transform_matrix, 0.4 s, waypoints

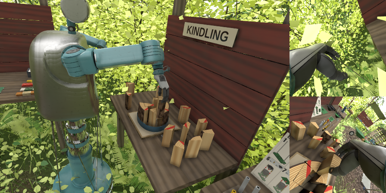R 492 -217 1050, -1 -1 -100, -10 -100 1, 50, tips 14 13 124, 21 77 126, 4 79 126. L 363 501 1034, 0 0 -100, -88 -48 0, 62, tips 15 -8 124, 21 -85 126, 4 -85 126. Base. Camera 28 -933 1487, 39 80 -46, 91 -40 8
right matrix: 0.995 -0.098 -0.007 0.492 -0.098 -0.995 -0.010 -0.217 -0.006 0.010 -1.000 1.050; gripper: 0.050; thumb: 0.014 0.013 0.124; index: 0.021 0.077 0.126; middle: 0.004 0.079 0.126
left matrix: 0.480 -0.877 0.002 0.363 -0.877 -0.480 0.003 0.501 -0.002 -0.004 -1.000 1.034; gripper: 0.062; thumb: 0.015 -0.008 0.124; index: 0.021 -0.085 0.126; middle: 0.004 -0.085 0.126
base: 0.000 0.000 0.000

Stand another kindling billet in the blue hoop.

right matrix: 0.995 -0.098 -0.007 0.492 -0.098 -0.995 -0.009 -0.213 -0.006 0.009 -1.000 0.988; gripper: 0.035; thumb: 0.015 0.033 0.121; index: 0.021 0.065 0.124; middle: 0.004 0.071 0.124
